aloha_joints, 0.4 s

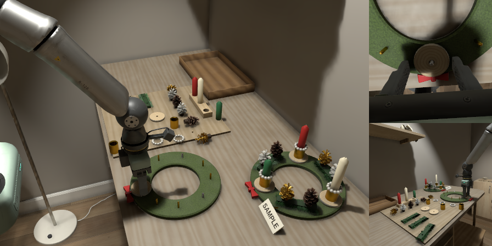R joints 20 26 6 116 -4 38 -12, 475 -119 929, 0 0 -100, 0 -100 0, 64. Torso joints 539. Camera 387 -767 1572, 26 78 -57, 94 -33 -1
[0.348, 0.454, 0.097, 2.030, -0.071, 0.660, -0.204, 0.58, 0.539]

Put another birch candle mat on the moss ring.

[0.213, 0.411, 0.107, 1.966, -0.063, 0.766, -0.032, 0.62, 0.539]
